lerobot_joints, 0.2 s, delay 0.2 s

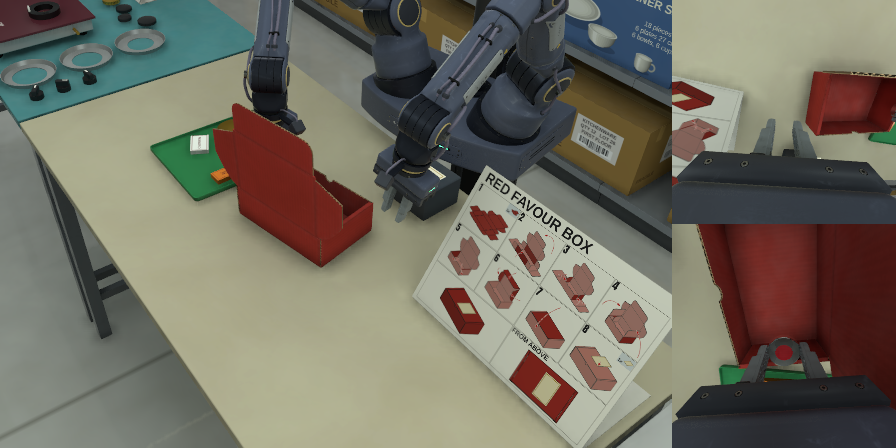R joints 7 47 23 90 -45 58 -51, 516 -147 113, 0 0 -100, 100 -1 0, 44. L joints -14 36 -18 89 3 57 -4, 515 183 182, 0 -21 -98, -1 -98 21, 24. Torso joints 589. Base. Camera 1346 783 1052, -56 -50 -67, -68 74 1
{"right_j1.pos": 7.3, "right_j2.pos": 47.3, "right_j3.pos": 22.9, "right_j4.pos": 90.4, "right_j5.pos": -44.6, "right_j6.pos": 57.7, "right_j7.pos": -51.1, "right_grip.pos": 40, "left_j1.pos": -13.6, "left_j2.pos": 36.0, "left_j3.pos": -18.4, "left_j4.pos": 88.6, "left_j5.pos": 3.2, "left_j6.pos": 56.7, "left_j7.pos": -3.7, "left_grip.pos": 22, "t1.pos": 588.5, "forward.pos": 0.0, "left.pos": 0.0, "turn_left.pos": 0.0}

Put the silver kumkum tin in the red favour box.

{"right_j1.pos": 8.2, "right_j2.pos": 50.5, "right_j3.pos": 22.8, "right_j4.pos": 90.2, "right_j5.pos": -47.3, "right_j6.pos": 55.5, "right_j7.pos": -49.5, "right_grip.pos": 34, "left_j1.pos": -13.6, "left_j2.pos": 36.1, "left_j3.pos": -18.4, "left_j4.pos": 88.4, "left_j5.pos": 3.2, "left_j6.pos": 56.9, "left_j7.pos": -3.6, "left_grip.pos": 22, "t1.pos": 588.1, "forward.pos": 0.0, "left.pos": 0.0, "turn_left.pos": 0.0}
